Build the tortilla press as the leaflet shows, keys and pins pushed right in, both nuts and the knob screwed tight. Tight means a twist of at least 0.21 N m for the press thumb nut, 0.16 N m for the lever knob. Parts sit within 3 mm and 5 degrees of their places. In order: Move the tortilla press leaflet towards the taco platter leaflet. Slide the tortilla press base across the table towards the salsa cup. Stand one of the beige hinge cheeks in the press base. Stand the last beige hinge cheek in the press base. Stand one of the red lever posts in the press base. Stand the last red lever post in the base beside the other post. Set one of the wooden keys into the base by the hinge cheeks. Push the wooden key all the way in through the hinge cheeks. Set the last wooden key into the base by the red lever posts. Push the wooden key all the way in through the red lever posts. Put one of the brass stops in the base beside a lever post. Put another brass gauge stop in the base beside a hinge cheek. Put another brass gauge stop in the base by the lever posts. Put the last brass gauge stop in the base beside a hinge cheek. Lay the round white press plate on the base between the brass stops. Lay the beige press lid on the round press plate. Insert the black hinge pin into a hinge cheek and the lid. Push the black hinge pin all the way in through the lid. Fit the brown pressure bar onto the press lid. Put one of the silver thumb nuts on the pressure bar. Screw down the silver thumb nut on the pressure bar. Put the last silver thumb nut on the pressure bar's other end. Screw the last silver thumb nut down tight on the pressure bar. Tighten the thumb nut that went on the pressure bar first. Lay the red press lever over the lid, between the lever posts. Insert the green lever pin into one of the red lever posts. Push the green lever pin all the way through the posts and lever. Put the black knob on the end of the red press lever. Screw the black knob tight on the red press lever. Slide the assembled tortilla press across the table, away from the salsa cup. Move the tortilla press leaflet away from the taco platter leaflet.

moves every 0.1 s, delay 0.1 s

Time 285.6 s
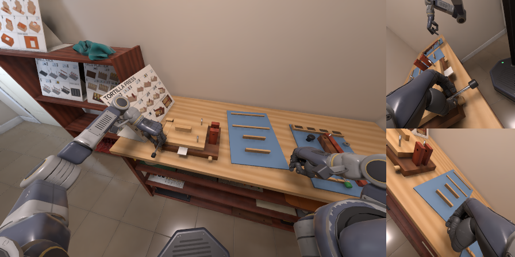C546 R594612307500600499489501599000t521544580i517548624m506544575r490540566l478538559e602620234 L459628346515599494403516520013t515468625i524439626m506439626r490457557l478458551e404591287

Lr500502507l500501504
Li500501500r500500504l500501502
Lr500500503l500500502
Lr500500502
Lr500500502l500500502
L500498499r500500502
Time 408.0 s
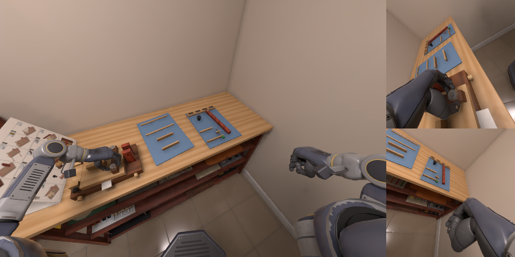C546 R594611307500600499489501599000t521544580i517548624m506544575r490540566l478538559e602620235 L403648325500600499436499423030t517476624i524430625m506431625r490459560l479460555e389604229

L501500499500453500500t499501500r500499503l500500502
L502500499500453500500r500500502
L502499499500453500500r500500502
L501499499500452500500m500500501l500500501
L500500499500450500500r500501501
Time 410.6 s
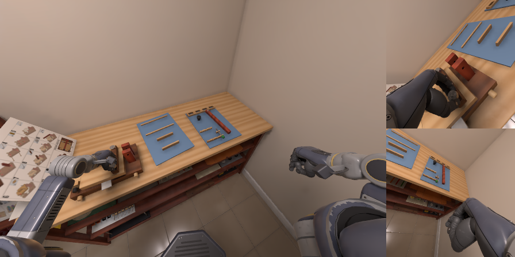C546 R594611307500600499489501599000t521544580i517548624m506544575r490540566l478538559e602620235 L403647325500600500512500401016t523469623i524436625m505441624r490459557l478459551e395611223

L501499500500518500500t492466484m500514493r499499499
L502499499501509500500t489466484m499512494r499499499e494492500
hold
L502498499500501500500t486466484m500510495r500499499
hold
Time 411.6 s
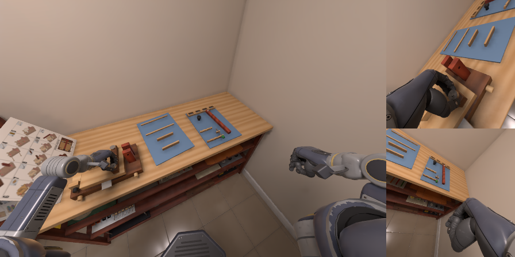C546 R594611307500600499489501599000t521544580i517548624m506544575r490540566l478538559e602620235 L403647325501600500513500401017t519470624i525436625m505439625r490457556l478458551e396611223

Lt507501499i499499500m500502499
L501499499500499500500t505501499i499497500m500500499
L501499499500490500500t503502499i499496500m500498499
L502499498500479500500t498504500i500494500m501492500r500502502l500501502
L502499499500472500500t494504501i500494500m501490501r500502504l500501503
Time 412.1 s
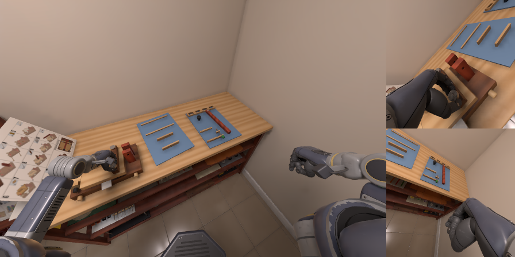C546 R594611307500600499489501599000t521544580i517548624m506544575r490540566l478538559e602620235 L403647325500600500527500404023t525473623i523432625m505438624r490457556l478458551e399615225

L501499500500469501500t492502501i500499500m501490501l501502506
L500500499500476501500t494501501m500496501r500501506l500501504
Lt495499500i500501500l501501506
Lt497495500i500505500m500505500r500500505
L499499499499501500500m500505500r500500503
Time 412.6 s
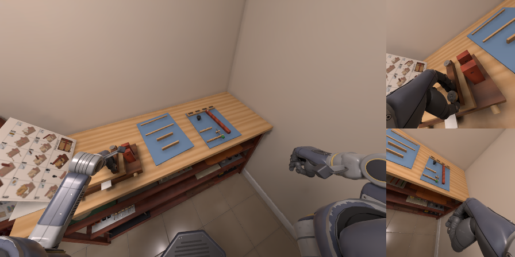C546 R594611307500600499489501599000t521544580i517548624m506544575r490540566l478538559e602620234 L403647325500600501560501420032t516476624i524430625m506428625r490460564l478461558e403620230

Li500505500m500505500
L500500499500500500500t500501500i501500500m500501500
L500500499501499500500t501490498i500504499m500504499r500500499l500500499e498498499
Lt502479493i499509497m500509496r500500497l500500497e498498500
Lt502476492i498511497m500510496l501500497
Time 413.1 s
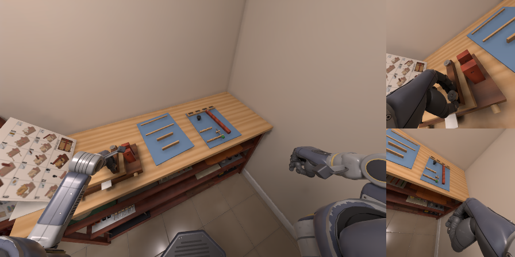C546 R594611307500600499489501599000t521544580i517548624m506544575r490540566l478538559e602620235 L403647325500600500560500420023t515473624i524434625m506434625r490460566l479461560e403619230

Lt503477492i498511497m500509496r500500497
Li498512496m499509496r500500497l501499497
Lt504474490i498514495m499511495
Lt504470488i498516495m499513495r500500497l500500498
L499499499500501500500t505468487m500514495r500499497l500500498
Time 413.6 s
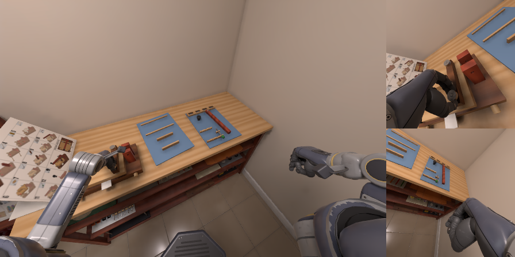C546 R594611307500600499489501599000t521544580i517548624m506544575r490540566l478538559e602620235 L403647325500600500560500420018t514470624i524436625m506437624r490460560l479460555e402619230

L499499499500511500500t505468486i497517494l500500498
L499499499500521500500t505467486m500514494r500499498l500499498
L499499499500526500500t504465484i497518493m499514493r500499498l500499498
L499499499500527500500t502464483i497520493
L500499499500527500500r500499499l500499499e483480490
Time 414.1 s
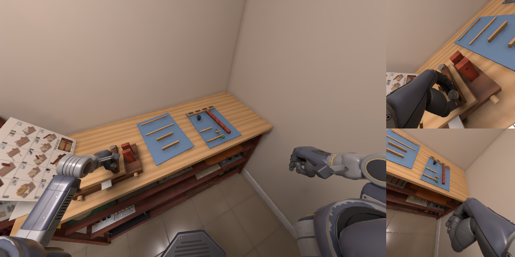C546 R594611307500600499489501599000t521544580i517548624m506544575r490540566l478538559e602620235 L403647325500600500527500404017t521469624i524435625m505440624r490459557l478459552e398614225

L500499499500525500500t497464483i497522492m500511495r499499499
L500500499500516500500t495465483
hold
Lt491466483m500509495r500499500
L501499499500501500500
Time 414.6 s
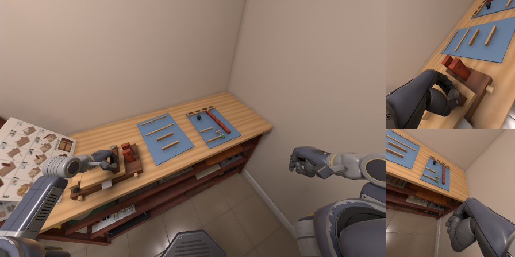C546 R594611307500600499489501599000t521544580i517548624m506544575r490540566l478538559e602620235 L402647325500600500504500400015t524468623i523434626m505441624r490458556l478458551e394609223

hold
Lt490466484i497523491
L500499500500500500500t496474489i498517494m501507496
L500499501500495500500t496491498i499506499m501503499
L500499501500491500500t500499500i500501500m500501500
L501499502500489500500i499500500
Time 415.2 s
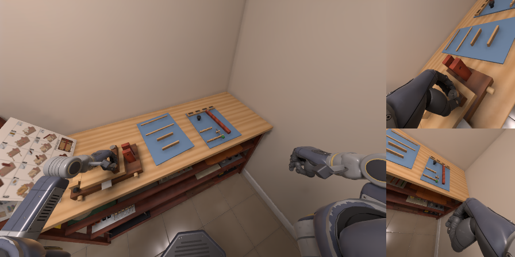C546 R594611307500600499489501599000t521544580i517548624m506544575r490540566l478538559e602620235 L402647326500600501511501401017t524470624i524434626m505441624r490457556l478458551e395610223

L501499503500489500500t500497499i500501500m500501500
L501499503500489500500
L501499502500490500500t492495499i500504499m502499500r500503510l501503508
Lt493489497i499506498m502502499r500502508l501502506
L500499500500498500500t496489498m501503499r500500502l500500502
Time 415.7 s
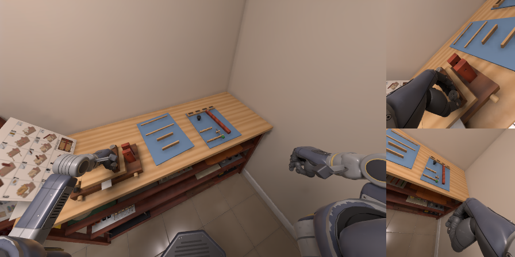C546 R594611307500600499489501599000t521544580i517548624m506544575r490540566l478538559e602620235 L403647327500600500528500404019t520472625i524435626m506440624r490460563l479461557e397614226

Lt501496499i500501500m499502500r500500498l500500497
Lt503501500i500498501m499500500r500497496l500498495
Lt502502500i500496501m499498500r500498497
Lt502503500i500495500m499496500r500498497
Lt501504500i500495500m499495500
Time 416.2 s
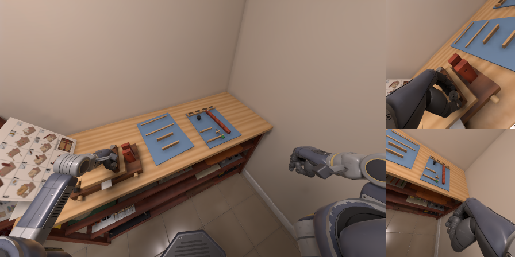C546 R594611307500600499489501599000t521544580i517548624m506544575r490540566l478538559e602620235 L403647327500600500528500404025t523475625i524431626m505438625r490457558l478458552e397614226

Lt497505499i500497499m500492500r500501501l500501501
Lt494502499m501493500r500503505l500502505
Lt494500500m502495501r500503504l500501504
Lt496499500i500501500r500500502
Lt497499500r500500502l500500502
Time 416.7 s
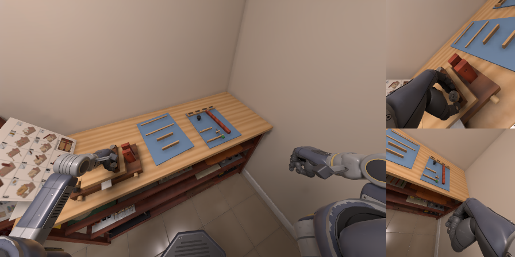C546 R594611307500600499489501599000t521544580i517548624m506544575r490540566l478538559e602620235 L403647327500600500528500404033t517478624i524429625m506429626r490459562l478460556e397614226

L500500499500501500500
L500500499500502500500r500500502
L500499499500501500500r500500502l501500502
L500499499500499500500
hold
Lr500501501l500501501
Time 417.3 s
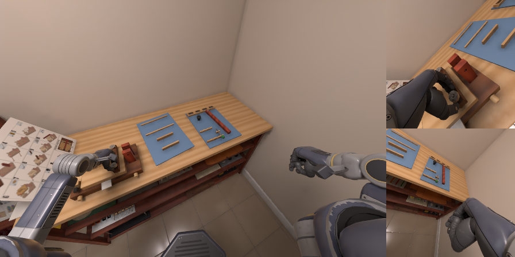C546 R594611307500600499489501599000t521544580i517548624m506544575r490540566l478538559e602620235 L403647327500600500528500404033t515477624i524430625m506429626r490459565l479460559e397613226

hold
hold
L500491499e494494502
L499482501500499500500t500501500i500499500m500499500
L495479510500495500500
L490483520500492500500
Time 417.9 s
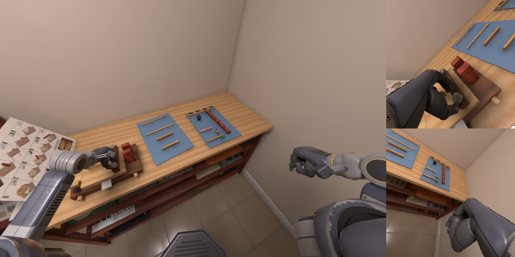C546 R594611307500600499489501599000t521544580i517548624m506544575r490540566l478538559e602620235 L402641329501600500531500405034t515478624i524429625m506429626r490460566l478461560e394611230

L484491532500488500500
L480497541500484500500e494489543
L480501542500484501500e497487543
L482502537501486501500e501489538
L487504527501489501500e503494527
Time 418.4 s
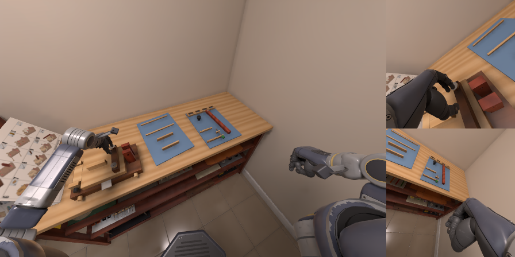C546 R594611307500600499489501599000t521544580i517548624m506544575r490540566l478538559e602620234 L393640347501600499552499415034t515478624i524429625m506428626r490460566l478461560e391606247

L491505517501493501500e503497518
L495503507501496501500
L498500501
hold
hold
L501506499
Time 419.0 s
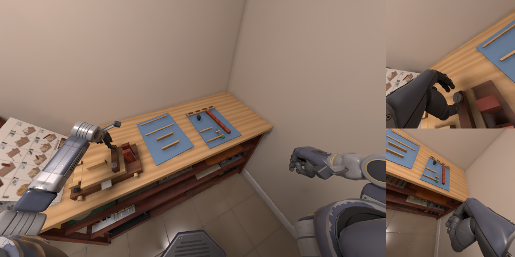C546 R594611307500600499489501599000t521544580i517548624m506544575r490540566l478538559e602620234 L389641354500600500560500420034t515478624i524429625m506428626r490460566l478461560e392604256

L501512499500501499500
L500514499
L500511499
L500506498
L500502499
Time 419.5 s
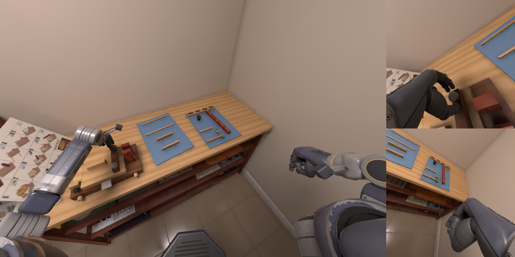C546 R594611307500600499489501599000t521544580i517548624m506544575r490540566l478538559e602620234 L389647354501600500559500420034t515478624i524429625m506428626r490460566l478461560e394606254

hold
Lt500496500i500504500m500505500
Li500505500m500506500
Lt500496500i500505500m500506500
Lt500496500i500505500m500504499
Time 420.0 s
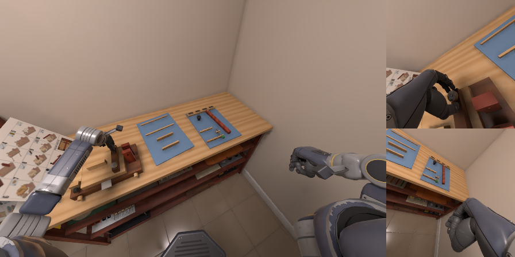C546 R594611307500600499489501599000t521544580i517548624m506544575r490540566l478538559e602620234 L389647354500600500559500420027t515475624i524432625m506433626r490460566l478461560e394606255

hold
Lt500496500m500502500
Lt501488497i499506498m500507498r500499499l501500499
Lt502475491i498512495m500513494r500500497l501500497
Lt503472489i498514495m499514493
Lt502477491i498512496m499512494r500500497l501500497
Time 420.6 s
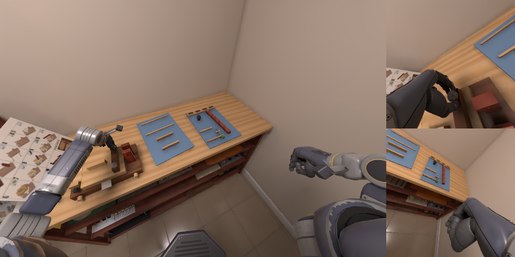C546 R594611307500600499489501599000t521544580i517548624m506544575r490540566l478538559e602620234 L389647354501600500559500420019t516471624i524436625m506436625r490460565l479461559e394606255

Lt501477492m499512495r500500497l501499497
Lt500485496i499508498m500509497r500500497
Lt499488497i499507499m500507498r500500497l500500498
Lt499489497i499506499r500500497l500500498
Lt500490497i499505498m500506498l500500498
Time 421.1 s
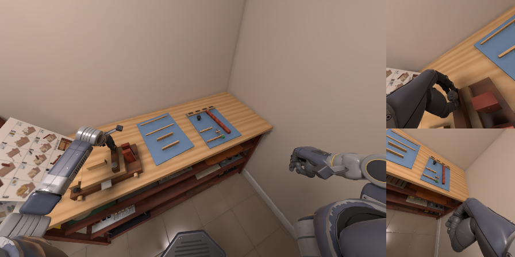C546 R594611307500600499489501599000t521544580i517548624m506544575r490540566l478538559e602620234 L389647354500600500559500420020t516472624i524437625m506437625r490460560l479460554e394606255

Lt501484495i499508497m500509496r500499498l500499499
Lt502475491i498512496m500513495l500499499
L500499498500505500500t502473490i498513496m500513494
L500498498500515500500m500514494r499499499l500499499
L499498498501522500500t501472489i498514495e492493490
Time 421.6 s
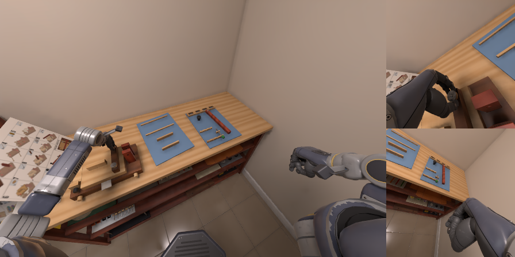C546 R594611307500600499489501599000t521544580i517548624m506544575r490540566l478538559e602620234 L389647354500600500551500414019t517471624i524437625m506437625r490459557l479459552e393606253

L499499499501524500500t501469487i497517494m499516493r499499499l500499499
L500499499500524500500t501465485i497519493m499516493r500499499
L501498499500524500500t500469487i497518494m499513494
L501498500501525500500t499466484i498520492m499513493r500498499
L501499500501525500500t497464483i497522491m499513493
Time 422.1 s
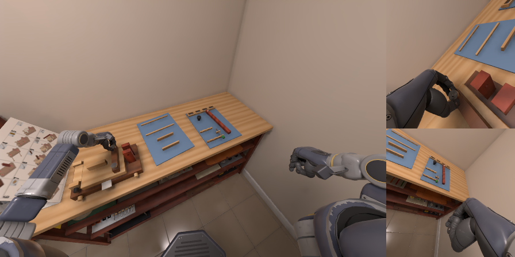C546 R594611307500600499489501599000t521544580i517548624m506544575r490540566l478538559e602620234 L389647354500600500513500401017t521470624i523435626m506441624r490458556l478458551e390603250

L501498499501519500500t495464483m500512494
L500498499500510500500
Lt493466484
hold
L501498499t490465484m500510495
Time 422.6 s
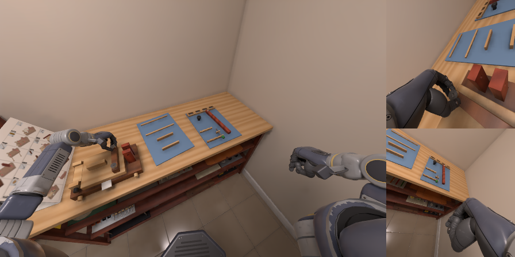C546 R594611307500600499489501599000t521544580i517548624m506544575r490540566l478538559e602620234 L389647354501600500491500400015t523469623i523435626m505442624r490457556l478458551e389601251

L501498499500492501500t488472488i499518494m500507497e498498499
L502499499500479501500t486477491i500515496m501504498
L501499499500478500500t494488497i499508498m501503499
L501499499t504500500i499500500m500502499
L501499500t506501500i498498500m500501499
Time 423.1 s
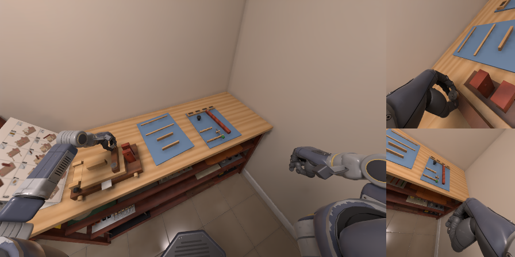C546 R594611307500600499489501599000t521544580i517548624m506544575r490540566l478538559e602620235 L389647354500600500515500401019t518471624i524435626m506440625r490457556l478458551e389602250

L501499499500500500500t505501499i499497500m500499499
L502499499500492500500t503502499i499496499m500497499
L503499499500479500500t500504500i499495500m500492500r500501502l500501501
L503499499500472500500t496504501i500498500m500491501r500504504l501503503e506506508
L502500499500469500500t494502501r500501505l500501504
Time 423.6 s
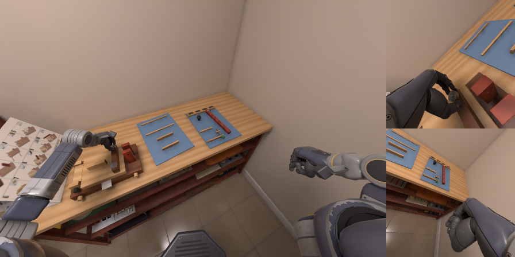C546 R594611307500600499489501599000t521544580i517548624m506544575r490540566l478538559e602620234 L389647354501600501540500408030t521476624i523429626m506433625r490458558l478459552e391604251

L500500499500476500500r500501503l500501503
L500500499500488500500t497499500i501501500m501500500r500499504l500499504
Lt498494500i501506500m501505500r500501506l501501505
L500499498500502501500r500501505
Lt499495500i500505500m500505500
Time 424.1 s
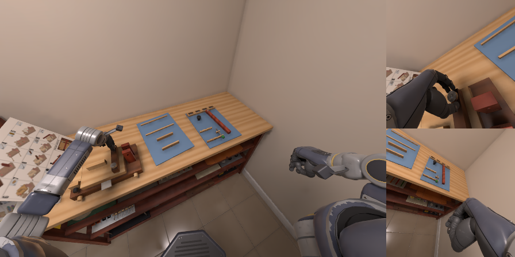C546 R594611307500600499489501599000t521544580i517548624m506544575r490540566l478538559e602620234 L390647354500600501559501419024t515473625i524434626m507434625r490460566l479461559e393606254

L500499499500500500500t500496499i499502499m500500499
L500500499500498500500t500490497i499505498m500503498r500500498l500500498
Lt501486496i499507498m499505498r500500497l501500497
Lt501485495i499507498r500500497
Lt501484495i499508498m500506498r500500497l501499497
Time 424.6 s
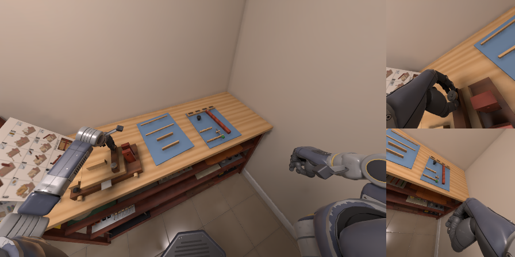C546 R594611307500600499489501599000t521544580i517548624m506544575r490540566l478538559e602620234 L390647354500600501560501420020t516470624i524436625m506435625r490460563l479461557e393606254

L499499499r500500497
Lt501478492i498511496m500510496r500500497l500500498
Lt501476491i498512496r500500497l500500498
L499499499500506500500t501474491i498514496m499512496l500500498
L499499499500517500500r500499497l500499498e493493493
L499499499500525500500t502471488i498516495m499513495l500499498
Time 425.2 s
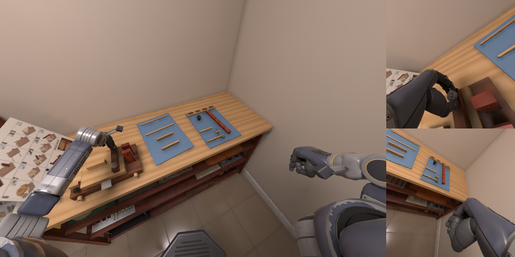C546 R594611307500600499489501599000t521544580i517548624m506544575r490540566l478538559e602620234 L389647354500600501557501418018t516470624i523436625m506436624r490460559l479460553e393606253

L499499499500527500500t500467485i498518493m500514493
L499499499500527500500t498464483i497520492m500514493r500499499l500499499
L499499499500527500500
L500499500500522500500t496464483i497522492m500512495r499499499
L501499500501511500500t496465483i498523491m500510495r499499499
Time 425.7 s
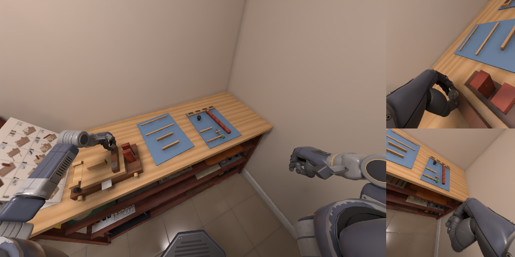C546 R594611307500600499489501599000t521544580i517548624m506544575r490540566l478538559e602620234 L389647354500600500508500400016t521469624i522434626m505440623r490459557l478459551e389601250

hold
hold
Lt494465483r500499499
L502499499499493500500t492471487i497518494m500506497e499498501
L502499499499479500500t490475490i498515495m501504498
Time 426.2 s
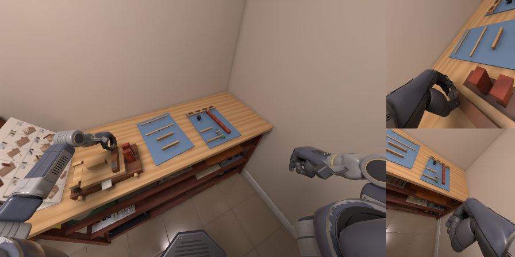C546 R594611307500600499489501599000t521544580i517548624m506544575r490540566l478538559e602620234 L389647354500600501505501400016t520469624i524435626m505440623r490458556l478458551e389601250

L502499499500477500500t496487496i499508498m501503499
Lt504500500i500501500m500502500
L501499500t505501500i500498500m499501499
L501499500500500500500t504502500i500497500m499500499
L502499499500489500500t503502499i500496499m500498499
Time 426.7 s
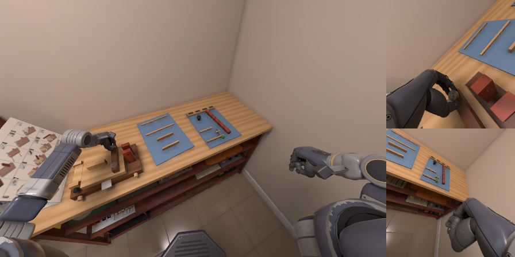C546 R594611307500600499489501599000t521544580i517548624m506544575r490540566l478538559e602620234 L389647354500600500528500404021t518472624i525433626m505438624r490457556l478458551e390602250

L502499499500471500500t501505500i499496500m500494501r500502502l500501502e507505512
L502499499500468500500t498504500i499498500m501493501r500503504l501503503
L501499500500483501500t496503500m501493501r500502506l501502505
Lt495495500i500506500m501503501r500500508l501501507
L499500498500501500500t497495501m501504501
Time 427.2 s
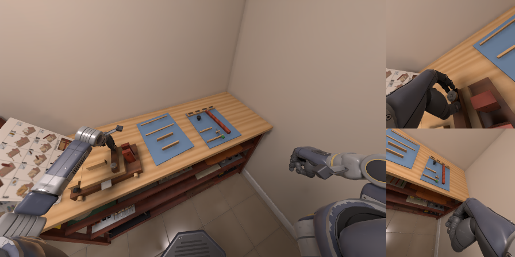C546 R594611307500600499489501599000t521544580i517548624m506544575r490540566l478538559e602620234 L389647354500600501559500419032t517477624i524430626m506429625r490460561l479461555e392605254

Lt499496500i500506499r500500504l500500503
L500499498500500500500t500497499m500502499
L500499499500499500500t501490497i499506499m499505498r500500498l500500498
L500499500500499500500t501488496i499506498m499506497r500500497l501500497
L500499499t501483495i498509497m500508497r500500497
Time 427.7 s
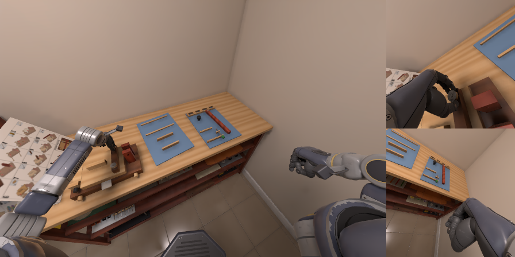C546 R594611307500600499489501599000t521544580i517548624m506544575r490540566l478538559e602620234 L390647354500600501559500419021t516472624i524436625m506435625r490460566l479461559e392605254

Lt501482494i498509497r500500497l501499497
Lt501481494i498510497m500508497r500500497
Lt501480494r500500497l500500498
Li499511497m499509497r500500497l500500498
Lt501481494l500500498
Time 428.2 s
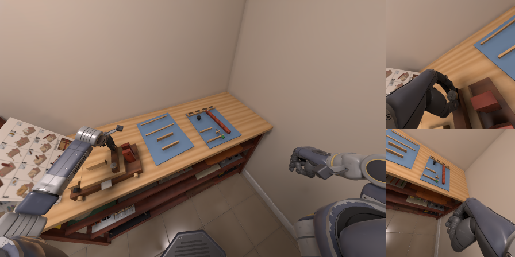C546 R594611307500600499489501599000t521544580i517548624m506544575r490540566l478538559e602620234 L390647354500600501559500420019t516470624i523436625m506436625r490460561l479460555e392605254

L499498498t500483495i499510497m500508497r500499497l500499498
Lt500485495i499508497m500507497l500499498
Lt500487497i499507498m500506498
Lt499489497m500505498r500499499l500499499
Lt500486496i498508498m500506498r500498499
Lt501477492i498513496m500511496
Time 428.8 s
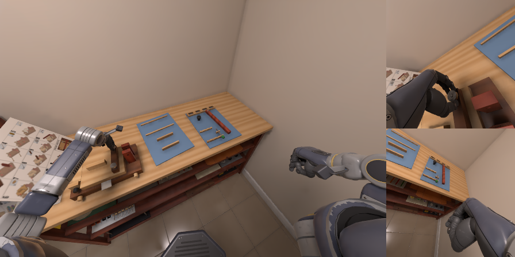C546 R594611307500600499489501599000t521544580i517548624m506544575r490540566l478538559e602620234 L389647354500600501559500420019t516470624i524436625m506435625r490458556l478459551e392605254

L500499499500502500500t501473489i497515495m499513494
L500498499500510500500t501471489i497516495m499514494
L500498498500519500500t502468487i497518494m499516494
L499498498501524500500t502465484i497520492m500517492e491492490
L499498499501525500500t500464483i497521491m500517492
L499499499500525500500t497464483i497522491
